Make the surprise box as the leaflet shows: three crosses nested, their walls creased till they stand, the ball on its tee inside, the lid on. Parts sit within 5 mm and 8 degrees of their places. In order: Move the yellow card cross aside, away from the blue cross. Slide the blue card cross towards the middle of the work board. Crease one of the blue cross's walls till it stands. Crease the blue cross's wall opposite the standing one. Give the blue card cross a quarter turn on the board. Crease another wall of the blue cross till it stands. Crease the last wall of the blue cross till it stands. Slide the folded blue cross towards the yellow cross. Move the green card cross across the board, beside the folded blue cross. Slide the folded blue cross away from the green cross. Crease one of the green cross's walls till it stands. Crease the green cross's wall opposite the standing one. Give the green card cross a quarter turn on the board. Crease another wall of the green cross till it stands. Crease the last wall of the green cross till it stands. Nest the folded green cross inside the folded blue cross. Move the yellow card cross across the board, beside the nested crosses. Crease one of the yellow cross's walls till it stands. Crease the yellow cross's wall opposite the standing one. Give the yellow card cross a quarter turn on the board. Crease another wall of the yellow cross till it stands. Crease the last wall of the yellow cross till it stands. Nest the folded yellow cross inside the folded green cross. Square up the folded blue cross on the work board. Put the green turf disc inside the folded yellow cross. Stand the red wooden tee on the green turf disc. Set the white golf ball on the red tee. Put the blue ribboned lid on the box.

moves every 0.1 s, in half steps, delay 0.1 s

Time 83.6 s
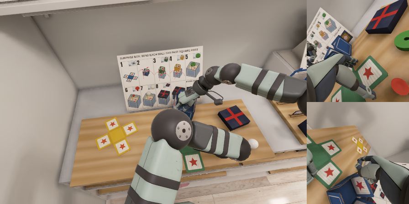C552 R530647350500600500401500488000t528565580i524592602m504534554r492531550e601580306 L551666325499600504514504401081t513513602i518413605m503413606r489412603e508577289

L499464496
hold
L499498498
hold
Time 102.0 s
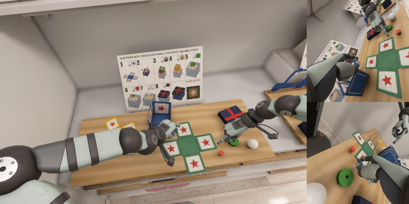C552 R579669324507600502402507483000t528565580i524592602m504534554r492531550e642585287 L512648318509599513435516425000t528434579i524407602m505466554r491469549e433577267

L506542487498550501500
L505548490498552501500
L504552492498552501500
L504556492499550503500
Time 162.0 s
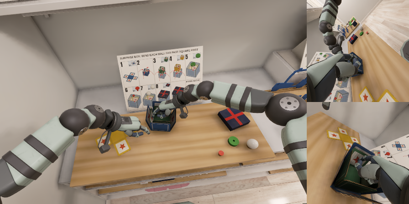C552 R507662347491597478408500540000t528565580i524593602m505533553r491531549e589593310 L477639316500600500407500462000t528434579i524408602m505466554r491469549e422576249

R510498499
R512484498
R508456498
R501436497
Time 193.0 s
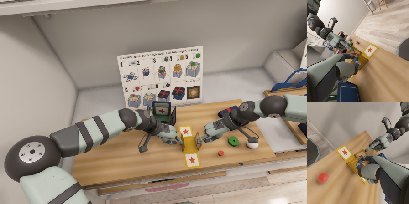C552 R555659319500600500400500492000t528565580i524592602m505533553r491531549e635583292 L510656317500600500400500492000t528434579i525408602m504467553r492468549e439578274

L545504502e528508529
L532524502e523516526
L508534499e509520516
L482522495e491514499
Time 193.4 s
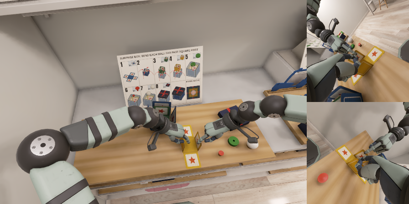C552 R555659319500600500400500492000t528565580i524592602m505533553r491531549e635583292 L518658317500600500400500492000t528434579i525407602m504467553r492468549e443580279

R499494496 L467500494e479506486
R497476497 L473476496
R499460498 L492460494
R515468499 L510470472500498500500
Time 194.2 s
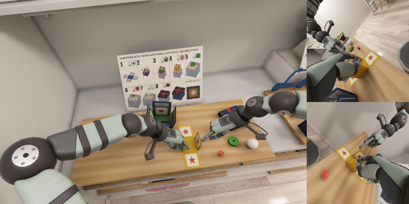C552 R561653320500600500400500492000t528565580i524592602m505533553r491531549e640581287 L517654307503600500401503490000t528434579i524407602m504467553r492468549e437578272

R552512512501498496500 L567548461501498489500
R528518514500498494500 L560556483499498492500
R497522511500496494500 L537554498501500496500
R480524511502496493500 L523554505501500496500e523546531
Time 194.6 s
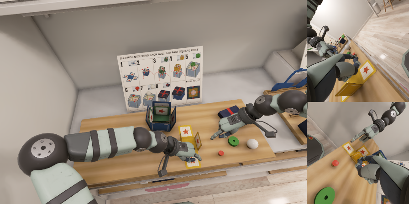C552 R568656323503600500401503490000t528565580i524592602m505533553r491531549e640581287 L529664301508600501401508488000t528434579i524407602m504467553r492468549e443585281

R476522510502496493500 L519550506e517546526
R485512505 L513538502501500497500
R496502499 L504524499
L492512496
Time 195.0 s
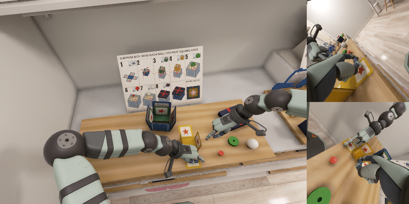C552 R565660325506600501401507488000t528565580i524592602m505533553r491531549e636581291 L532673302510599501401510488000t528434579i524407602m504467553r492468549e445592284

L482502495i500499500
L460500488
L443500481i500501500
L435500481
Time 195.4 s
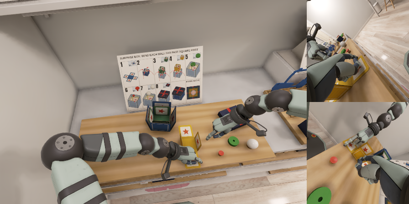C552 R565660325506600501401506488000t528565580i524592602m505533553r491531549e636581291 L527675301511599501401511488000t528434579i525405601m504467553r492468549e439592280

L431500489
L432500499i499503501
L435500506i499504501
L435500515e469506462
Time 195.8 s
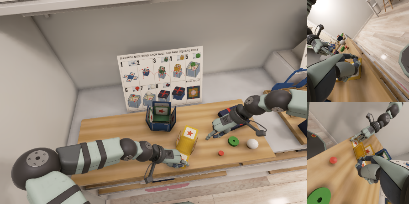C552 R565660324506600501401506488000t528565580i524592602m505533553r491531549e636581291 L512675299511599501401511488000t528434579i524406601m504467553r492468549e429592270

L438500522
L441500532501500502500i500503501
L445500539i500504501
L452500545
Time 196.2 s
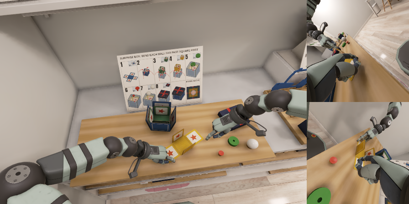C552 R565660324506600501401506488000t528565580i524592602m505533553r491531549e636581291 L501675304511599501401511488000t528434579i524408601m504467553r492468549e425592265

L462500544
L479490526i499502501
R501504497 L497482505
R501520497 L524484509i499500501
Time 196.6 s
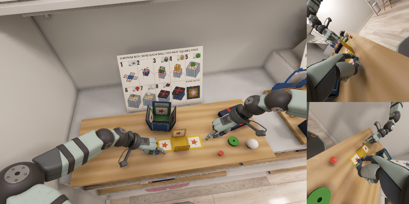C552 R565660325506600501401506488000t528565580i524592602m505533553r491531549e636581291 L492674312511599501401511488000t528434579i524410602m504467553r492468549e426591265

R501538497 L547488523499500498500i500498500
R502540499 L557492532
R502532499499500498500 L554494531501500497500i501498499
R499516498e498512507 L533496517
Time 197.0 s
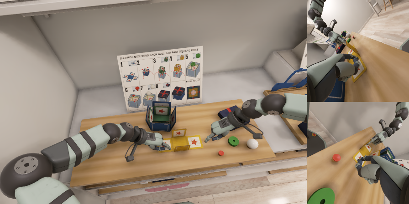C552 R565667325506600501401507488000t528565580i524592602m505533553r491531549e635584293 L500671317511599501401511488000t528434579i524409603m504467553r492468549e431590271

hold
hold
hold
hold
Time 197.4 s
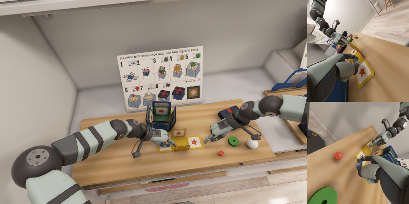C552 R565669324507600501401507488000t528565580i524592602m505533553r491531549e635586293 L504671319512599502401512488000t528434579i525408602m504467553r492468549e433590274

hold
hold
R501500497
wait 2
R503506489501502502500 L503510497500502500500
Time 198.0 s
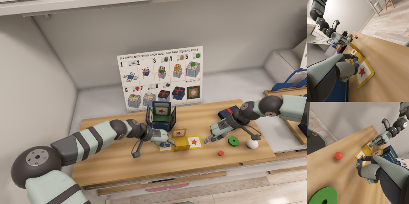C552 R565669325507600501401507488000t528565580i524592602m505533553r491531549e635586293 L504671319512599502401512488000t528434579i525408602m504467553r492468549e433590274

R506512479501506502500 L506520494500506500500
R505514484 L504522494
R502510493 L501518497
L499510498
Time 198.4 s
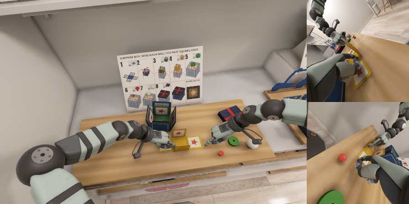C552 R566672322506600501401506491000t528565580i524592602m505533553r491531549e637587292 L505675319512599501401512491000t528434579i525407601m504467553r492468549e434592275

Li499501501
Li499502501
L501506497
R500502500 Li499503501
R491506499500500506500
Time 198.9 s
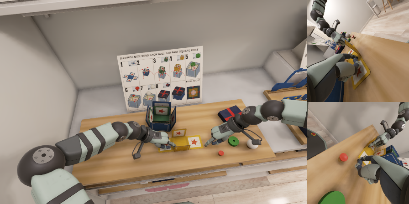C552 R566672322506600501401506491000t528565580i524592602m505533553r491531549e637587292 L505675319513599501401513491000t528434579i525406601m504467553r492468549e434593275

R484512497500500513500i500501500 L501508497i499503502
R487510498 Li499504502
hold
R497502499 Li499503501
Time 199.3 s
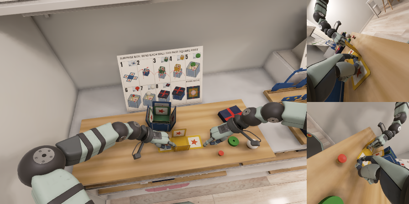C552 R564672322499600500400499490000t528565580i525590603m505533553r491531549e638590292 L505675319514599502401514491000t528434579i524407602m504467553r492468549e434593275

R499498498499500498500i499504499
R497494499500500500500i499505499
R497488499501500504500i499505498 L499510496
R495482497i499504498 Li499504501
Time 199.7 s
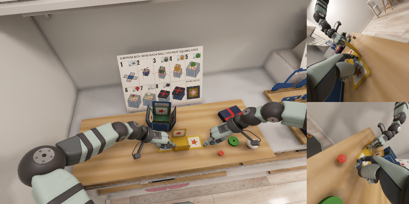C552 R564672322499600500400499490000t528565580i524590604m505533553r491531549e638589292 L505675319514599501401514491000t528434579i524407602m504467553r492468549e434593275

R495480497500500506500
R494482500498502513500i500505498
R492484501498502520500i501507497
R489484497499500521500i501508497 Li499505502
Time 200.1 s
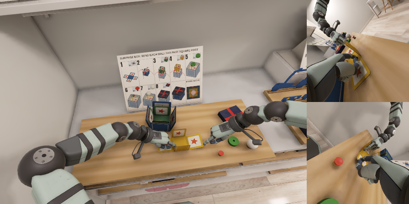C552 R563669322494600500401494491000t528565580i523589603m505533553r491531549e640590290 L505675319514599501401514491000t528434579i524407601m504467553r492468549e434593275

R482482497498500520500i500509497
R473480496500500513500i500509497 Li499505502
R465480497500500506500i500508497 Li499505502
R458480495
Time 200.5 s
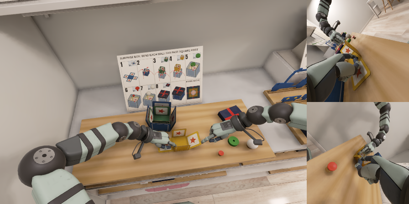C552 R558664321480598499402480491000t528565580i524596601m505533553r491531549e642592289 L505675319514599501401514491000t528434579i524407601m504467553r492468549e434593275

R454482494i500501499
R449482493501500489500i501500500 Li499506503
R448486494503500478500i501499500e443472538
R451498499504500473500i501499500 Le504506505
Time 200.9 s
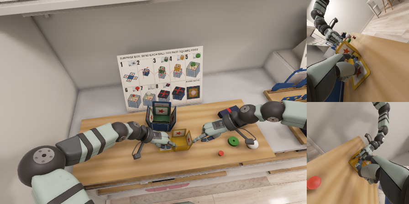C552 R549661320483598498402483491000t528565580i524597600m505533553r491531549e637589293 L505675319514599501401514491000t528434579i524407602m504467553r492468549e434593275

R463514502502500474500i500498500 Li499505502
R478528503501500483500 Li499504502
R490538501501500496500 L499506498
R499540498500500506500i500498501 L492494496i499505502
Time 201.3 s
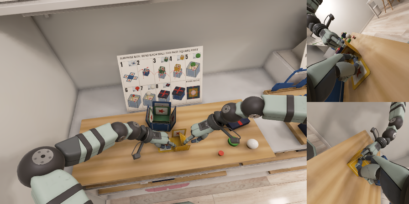C552 R541665321500600500400500490000t528565580i525595600m505533553r491531549e623586301 L505675319514599501401514491000t528434579i524406602m504467553r492468549e434594275

R508534499500500513500i500497501 L479482494499500511500i499507502
R510526499501500515500i500497502 L450474489498500520500
R510520497500500513500i500499501 L424474485498500526500i500502500
R505514496i500499501 L407482486499500523500i501496498
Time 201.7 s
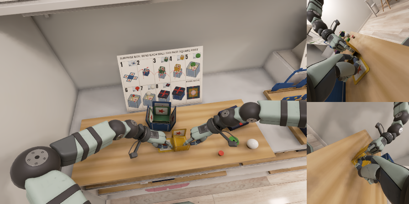C552 R542671321493600500401493490000t528565580i525593601m505533553r491531549e626591301 L499672318507600500401507491000t528434579i523412604m504467553r492468549e432589272

R501510497499500503500i500498501 L410492487498500520500
L444502495
L485510499499500504500i500498499
Ri499497501 L504512499
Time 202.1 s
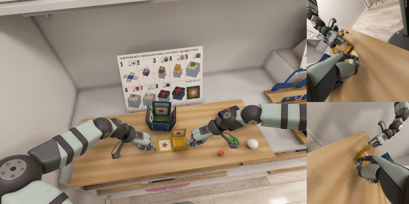C552 R542673321489599499401489490000t528565580i525593602m505533553r491531549e627593300 L482670315494600499401494491000t528434579i524409602m504467553r492468549e429584267

Ri499497501 L506510498501500502500e500512506
L502506499
hold
Ri499496501
